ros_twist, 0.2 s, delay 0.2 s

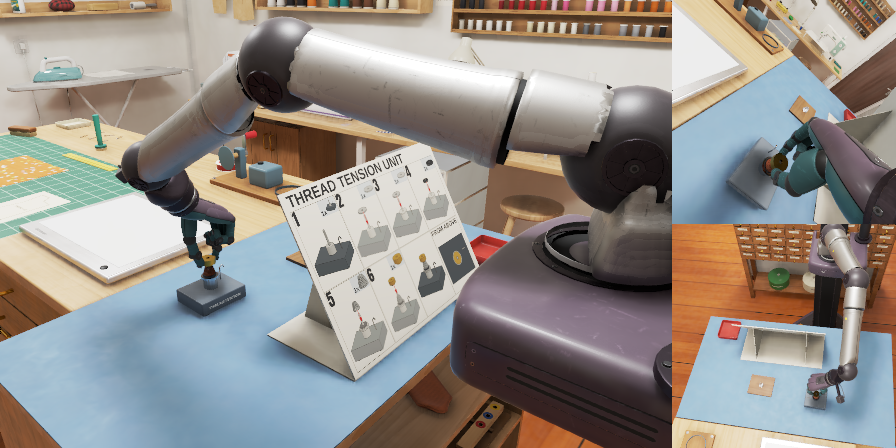R 725 -1 93, 1 0 -100, 11 -99 0, 11, tips 15 27 124, 15 63 126, 6 44 72, -10 40 63, -21 39 57. Base. Camera -49 541 546, 60 -70 -39, -76 -65 -1

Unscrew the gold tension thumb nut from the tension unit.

twist: {linear: {x: -0.003, y: -0.005, z: 0.000}, angular: {x: -0.03, y: 0.03, z: 1.93}}
gripper: {position: 0.000}
thumb: {thumb_x: 0.000, thumb_y: 0.000, thumb_z: 0.000}
index: {index_x: 0.000, index_y: 0.000, index_z: 0.000}
middle: {middle_x: 0.000, middle_y: 0.001, middle_z: -0.013}
ring: {ring_x: 0.000, ring_y: 0.000, ring_z: -0.009}
little: {little_x: 0.000, little_y: 0.000, little_z: 0.000}
cmd_vel: {linear: {x: 0.000, y: 0.000}, angular: {z: 0.00}}
